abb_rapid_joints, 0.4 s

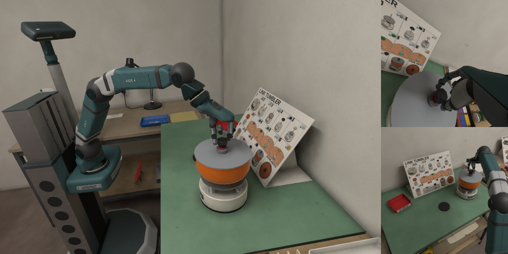R joints 29 26 60 57 0, 636 -298 238, 0 0 -100, 88 -48 0, 7, tips -2 31 124, 33 62 125, 6 45 70. Torso joints 413. Camera 519 -873 575, 3 90 -44, 99 -7 -8
MoveAbsJ [28.7,26.2,59.8,56.9,0.0], vmax, fine, tool0;
g_MoveTo 7.1;
Set_thumb [-2.5,31.4,124.2];
Set_index [33.2,62.4,125.3];
Set_middle [6.4,44.6,69.9];
Set_torso [412.7];

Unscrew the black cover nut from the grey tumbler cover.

MoveAbsJ [28.6,26.3,59.8,56.8,0.0], vmax, fine, tool0;
g_MoveTo 21.8;
Set_thumb [12.6,21.4,124.3];
Set_index [18.9,73.8,125.3];
Set_middle [6.4,44.6,70.1];
